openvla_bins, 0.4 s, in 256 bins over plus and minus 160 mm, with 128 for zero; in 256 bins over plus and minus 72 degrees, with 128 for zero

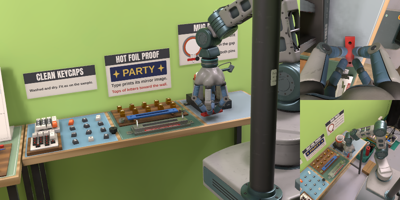R 221 31 1334, 7 95 31, -28 32 -90, 23, tips 0 -21 156, 21 0 156, 0 20 156, -21 0 156. Camera 1351, -7 -95 -31

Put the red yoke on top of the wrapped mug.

125 73 118 129 135 130 12 128 130 127 125 128 125 128 125 125 132 128 125
